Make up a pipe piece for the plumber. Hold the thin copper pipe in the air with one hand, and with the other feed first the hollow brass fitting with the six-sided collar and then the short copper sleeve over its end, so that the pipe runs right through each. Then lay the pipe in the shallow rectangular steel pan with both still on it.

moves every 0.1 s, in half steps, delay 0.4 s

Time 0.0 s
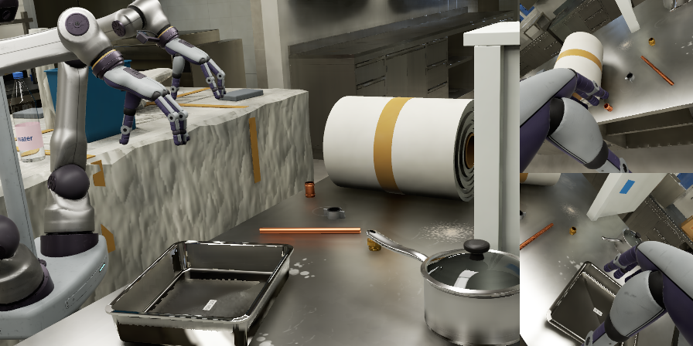C516 R440568570501600499597499476106t516488636i528615637m505616638r482616634 L452565682500600500403500524106t517512636i528385637m505384638r482384634

hold
Rt508504502i500504499m500501500
Rt541529501i502517492m500512499r500505499
Rt563562485i503527485m500527494r498516494
Rt552588463i504536472m500541482r497526488
Rt508593449i503525479m500538477r496534478
Rt483564462m500520486r497526480
Rt478531482i501506493m500510490r499511491
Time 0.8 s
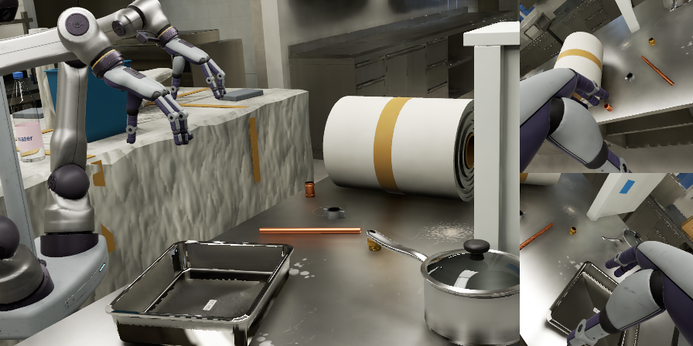C516 R440568570501600499597499476097t560517635i530632629m506630636r482623632 L452565682500600500403500524106t517512636i528385637m505384638r482384634

Rt488509497i500501499m500504496
Rt497501500i498484512m500493506r501494505
Rt502497502i496460521m500468519r502479513
Rt503497502i495448515m500451519r504459516
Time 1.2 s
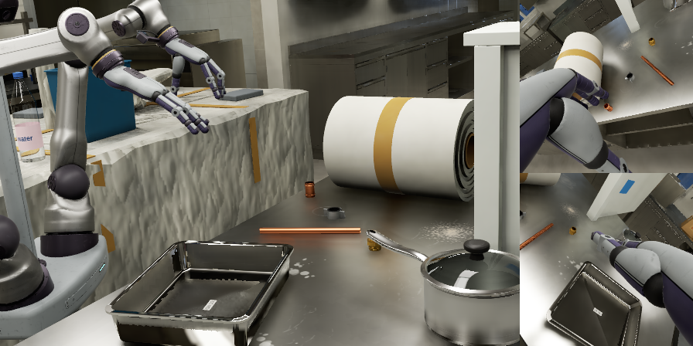C516 R440568570501600499597499476035t569610584i533657608m505666615r478657610 L452565682500600500403500524106t517512636i528385637m505384638r482384634

Rt506495502i496463506m500455510r504455510
Rm500471503r503468503
Ri499492498m500485500r501484500
Rt501498502m500491499r501491499
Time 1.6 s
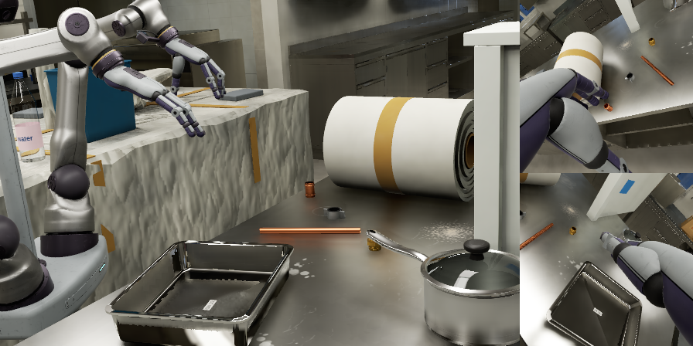C516 R440568570501600499597499476002t567609585i529619627m506636632r481633625 L452565682500600500403500524106t517512636i528385637m506384638r482384634

Ri500497499
R510506502
R524516504499500498500
R546530507499500494500
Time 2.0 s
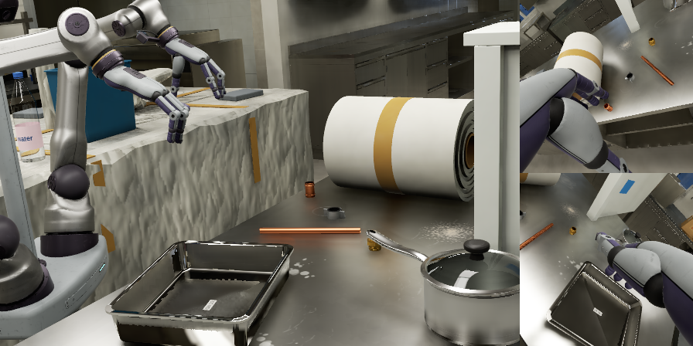C516 R440568570501600499597499476000t571606587i527599626m505605634r484599628 L452565682500600500403500524106t517512636i528385637m505384638r482384634

R562540510498500492500
R573548514497498490500
R578552516497498490500
R580552515499500489500
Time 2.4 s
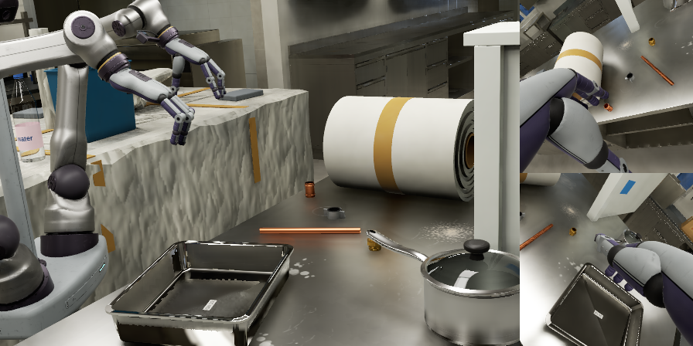C516 R444570571502600499597498476000t571605588i527598626m505603633r484596627 L452565682500600500403500524106t517512636i528385637m506384638r482384634

R582554514498500487500
R582552514497498488500
R583554516497498488500
R583552516498500487500
